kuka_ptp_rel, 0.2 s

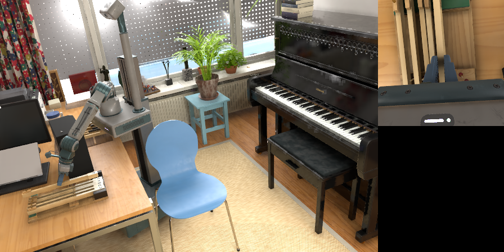R joints -68 69 -42 69 20 40 58, 605 429 103, 44 -15 -88, -33 -94 0, 10. Torso joints 542. Base. Camera 899 2015 1039, -53 -72 -44, -76 64 -12

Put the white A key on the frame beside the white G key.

PTP_REL {A1 -0.27, A2 -0.47, A3 -0.04, A4 0.81, A5 -0.05, A6 -0.29, A7 -0.12}
GRIP(0.5)
